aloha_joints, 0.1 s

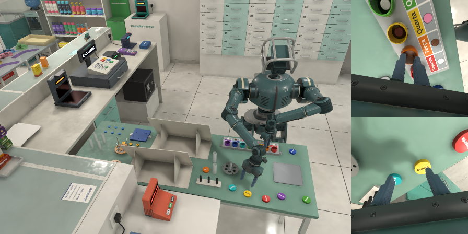R joints 95 20 -113 57 -94 72 -97, 645 -221 66, 23 -24 -95, 69 72 -2, 64. L joints 107 1 -114 107 -80 63 -38, 324 -54 61, 0 0 -100, -67 74 0, 16. Torso joints 424. Base. Camera 1723 -477 1335, -80 -10 -60, -9 99 -6
[1.861, 0.016, -1.987, 1.860, -1.388, 1.102, -0.662, 0.15, 1.658, 0.353, -1.978, 1.002, -1.635, 1.261, -1.691, 0.59, 0.424, 0.000, 0.000, 0.000]

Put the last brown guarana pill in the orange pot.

[1.861, 0.015, -1.987, 1.861, -1.388, 1.102, -0.662, 0.12, 1.590, 0.255, -1.967, 0.785, -1.653, 1.182, -1.869, 0.59, 0.424, 0.000, 0.000, 0.000]
